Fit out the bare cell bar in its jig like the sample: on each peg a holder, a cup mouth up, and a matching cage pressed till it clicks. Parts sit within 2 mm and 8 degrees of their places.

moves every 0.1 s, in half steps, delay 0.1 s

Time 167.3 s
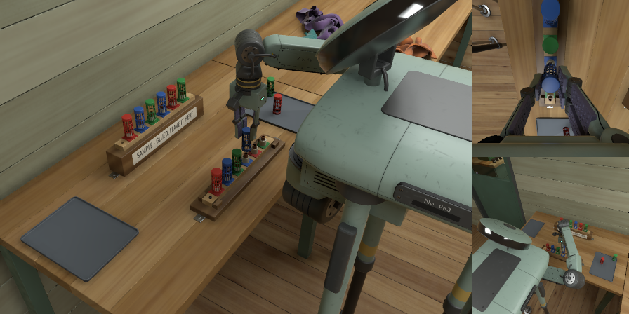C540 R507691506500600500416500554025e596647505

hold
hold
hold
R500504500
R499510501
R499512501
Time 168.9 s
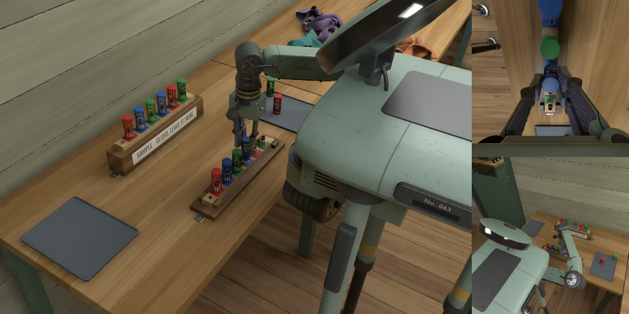C540 R507698506500600500416500554025e596650506

R500512500
R500512500
R500510500
R500510500
R500510500
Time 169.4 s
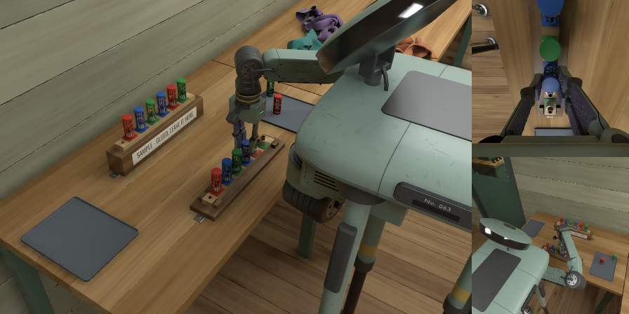C540 R507700506500600500416500554025e596651506

R500516500
R500518500
R499518499
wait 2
R500510500
R500504500500498500513
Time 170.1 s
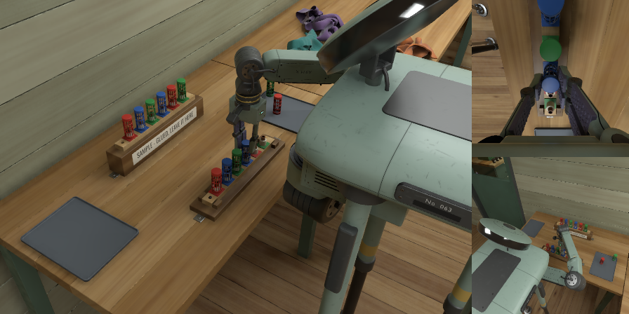C540 R507701506500600501416500554025e596651506

hold
hold
hold
R500494500
R500476500
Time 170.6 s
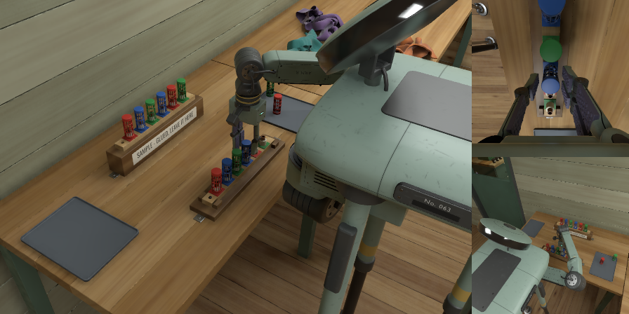C540 R507701506500600501416500554038e597651506

R499456501500502500504
R502450507
R505458518e500484492
R516472544e508498491
R525480571e512510495
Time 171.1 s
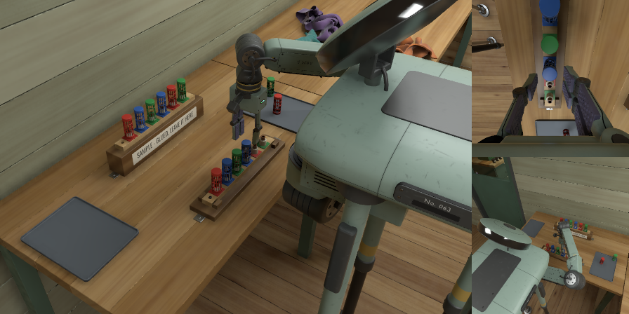C540 R508691508500600501416500554042e597648504

R536490592e514522499
R538496601e511522502
R538502601500500500500e506522505
R535504596e502518507
R528504576
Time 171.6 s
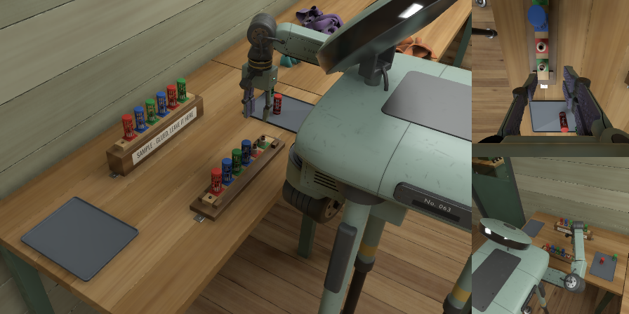C540 R517689533500600499416500554042e599654505

R521504557
R512504538e497496500
R509504529e498482493
R514502542e497476492
R523504561e494490500
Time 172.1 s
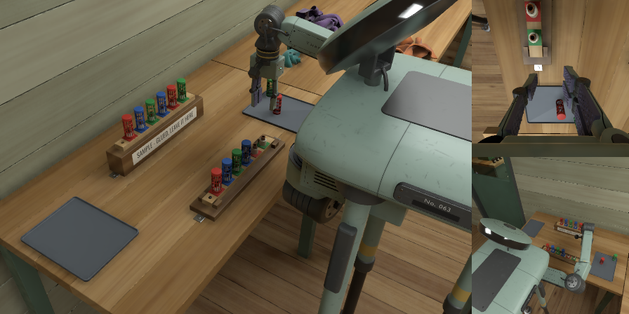C540 R521690545500600500416500554042e598652505

R530506581e489506512
R533510592e483512519
R533512592
R533516589
R530520583
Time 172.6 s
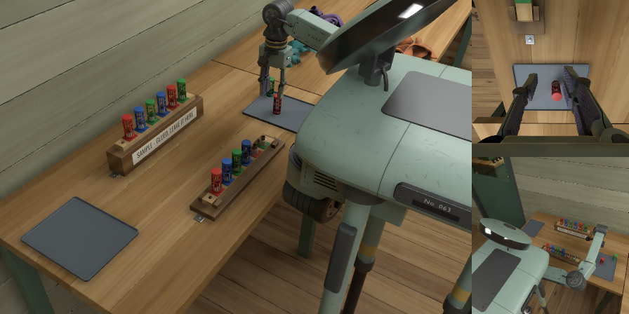C540 R529692567500600499416500554042e594655510

R526526572
R517530547
R508532524
R500522508
hold
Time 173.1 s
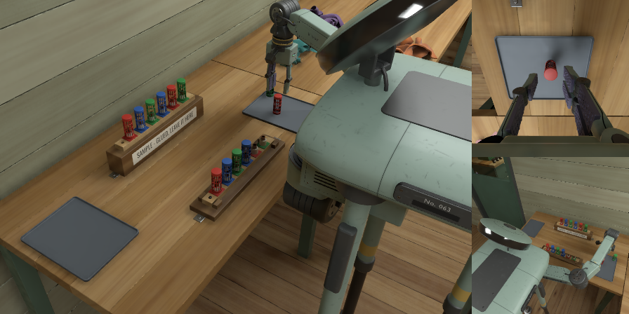C540 R534699580500600500416500554042e591659513

hold
hold
R500508500
R503518500
R503530500
